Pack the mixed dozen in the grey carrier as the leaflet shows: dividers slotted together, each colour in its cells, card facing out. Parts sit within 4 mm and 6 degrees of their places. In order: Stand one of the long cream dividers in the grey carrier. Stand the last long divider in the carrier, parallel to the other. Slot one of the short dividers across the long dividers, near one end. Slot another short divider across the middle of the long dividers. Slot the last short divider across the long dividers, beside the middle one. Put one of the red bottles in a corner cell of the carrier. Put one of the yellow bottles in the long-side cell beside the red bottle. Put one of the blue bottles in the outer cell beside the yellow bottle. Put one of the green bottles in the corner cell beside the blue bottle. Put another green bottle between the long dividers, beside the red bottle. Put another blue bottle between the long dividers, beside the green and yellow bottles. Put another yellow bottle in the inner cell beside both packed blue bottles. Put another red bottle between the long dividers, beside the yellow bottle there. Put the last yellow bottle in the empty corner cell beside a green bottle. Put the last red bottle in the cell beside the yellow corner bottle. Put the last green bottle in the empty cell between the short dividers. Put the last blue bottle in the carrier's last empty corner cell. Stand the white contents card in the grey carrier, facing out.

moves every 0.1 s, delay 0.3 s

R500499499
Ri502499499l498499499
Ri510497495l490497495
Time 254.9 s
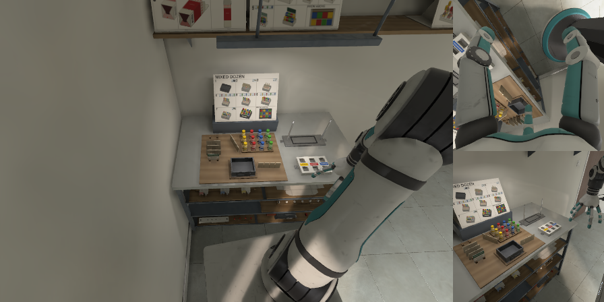C550 R616675350500600500402500483158t500410647i585472647m553573647r447573647l415472647e568542296

Ri519494489l481494489
Ri518494489l482494489
Ri516495489l484495489
Ri512496491l488496491
hold
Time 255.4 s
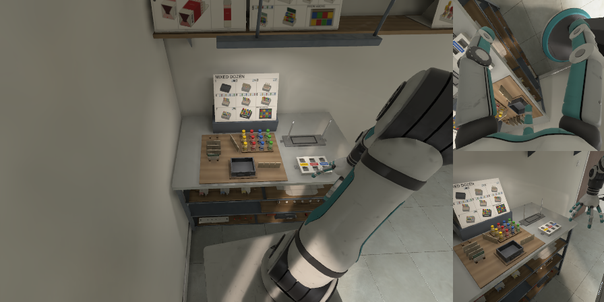C550 R616675350500600500402500483158t500410647i601467638m553573647r447573647l399467638e568542296

hold
R499500499500502500500
R499500499500514500500t500504500m498497500r502497500
R500499499500527500500t500507500m496494500r504494500
